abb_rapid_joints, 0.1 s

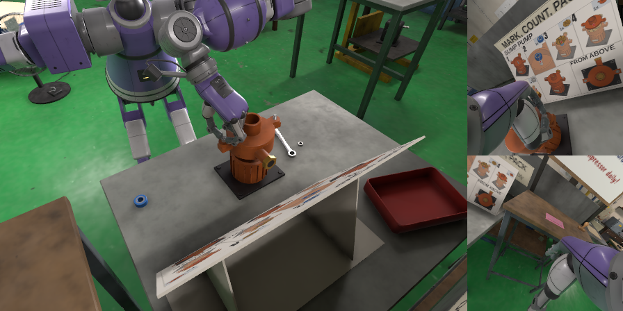R joints 29 83 48 112 87 -96 17, 419 -434 217, 0 0 -100, 100 0 0, 96, tips 15 -12 123, 21 106 124, 4 106 125, -13 107 122. L joints 149 32 -100 111 76 -99 110, 535 105 142, 0 -1 -100, -82 -57 1, 2, tips 17 -34 106, 18 -58 108, 7 -44 66, -10 -40 58. Torso joints 290. Base. Camera 959 -34 550, -66 24 -71, 36 93 -2
T_ROB_R: MoveAbsJ [28.6,83.2,48.0,112.2,87.0,-96.0,17.1], vmax, fine, tool0;
T_ROB_R: g_MoveTo 96.0;
T_ROB_R: Set_thumb [14.9,-12.0,123.1];
T_ROB_R: Set_index [21.1,105.6,124.2];
T_ROB_R: Set_middle [3.9,106.3,125.3];
T_ROB_R: Set_ring [-12.6,106.7,121.6];
T_ROB_L: MoveAbsJ [149.3,31.9,-99.9,110.8,75.9,-98.6,109.9], vmax, fine, tool0;
T_ROB_L: g_MoveTo 1.8;
T_ROB_L: Set_thumb [17.1,-34.1,105.9];
T_ROB_L: Set_index [18.3,-58.0,108.2];
T_ROB_L: Set_middle [6.7,-43.8,65.8];
T_ROB_L: Set_ring [-9.5,-40.1,58.4];
Set_torso [290.4];
Set_base [0.0,0.0,0.0];

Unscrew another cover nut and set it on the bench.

T_ROB_R: MoveAbsJ [28.6,83.1,48.0,112.2,87.0,-96.0,17.1], vmax, fine, tool0;
T_ROB_L: MoveAbsJ [151.8,21.8,-105.5,98.8,88.0,-108.3,133.7], vmax, fine, tool0;
T_ROB_L: g_MoveTo 0.0;
T_ROB_L: Set_thumb [17.7,-39.5,103.6];
T_ROB_L: Set_index [19.4,-51.4,105.1];
T_ROB_L: Set_middle [6.7,-43.8,64.3];
T_ROB_L: Set_ring [-9.5,-40.6,57.4];
Set_base [-0.1,0.0,0.0];
